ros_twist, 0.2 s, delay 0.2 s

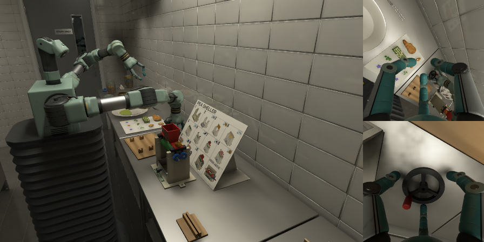R 625 -43 22, 0 0 -100, 1 100 0, 105, tips 0 -61 147, 53 30 146, -52 30 147. L 527 332 328, 56 -11 -82, 83 -2 56, 36, tips 0 26 147, 22 -13 147, -22 -13 146. Base. Camera 145 -1222 618, 37 85 -37, 91 -41 -2

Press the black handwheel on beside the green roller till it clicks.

right_twist: {linear: {x: 0.000, y: 0.000, z: 0.000}, angular: {x: 0.00, y: 0.00, z: 0.00}}
right_gripper: {position: 0.090}
right_thumb: {thumb_x: 0.000, thumb_y: 0.000, thumb_z: 0.000}
right_index: {index_x: -0.017, index_y: -0.010, index_z: 0.000}
right_middle: {middle_x: 0.018, middle_y: -0.005, middle_z: 0.000}
left_twist: {linear: {x: 0.000, y: 0.000, z: 0.000}, angular: {x: 0.00, y: 0.00, z: 0.00}}
left_gripper: {position: 0.036}
left_thumb: {thumb_x: 0.000, thumb_y: 0.000, thumb_z: 0.000}
left_index: {index_x: 0.000, index_y: 0.000, index_z: 0.000}
left_middle: {middle_x: 0.000, middle_y: 0.000, middle_z: 0.000}
cmd_vel: {linear: {x: 0.000, y: 0.000}, angular: {z: 0.00}}
